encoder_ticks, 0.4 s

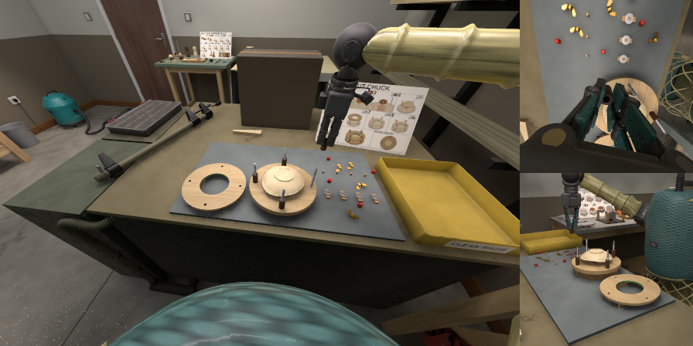R joints 127 44 73 114 -63 -89 -12, 624 -133 224, 2 0 -100, -98 20 -2, 14. Torso joints 464. Camera 132 10 517, 72 10 -69, 13 -99 0
3498,2548,2883,3344,1332,1040,1906,14,464

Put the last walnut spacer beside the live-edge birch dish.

3497,2531,2913,3419,1352,1065,1886,9,464
